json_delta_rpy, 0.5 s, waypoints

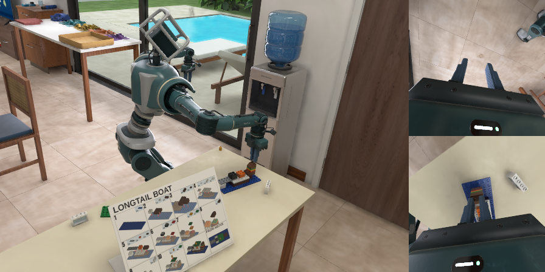R 343 -494 109, 0 0 -100, 11 -99 0, 12. L 450 520 156, -1 0 -100, -86 -51 0, 41. Base. Camera -566 -1661 967, 42 78 -46, 89 -45 6

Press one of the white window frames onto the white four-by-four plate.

{"right": {"position": {"x": 1.5, "y": -14.5, "z": 11.5}, "rotation": {"roll": 0.0, "pitch": 0.0, "yaw": -6.6}, "grip": 0.51}, "left": {"position": {"x": -0.1, "y": 0.1, "z": -0.3}}}
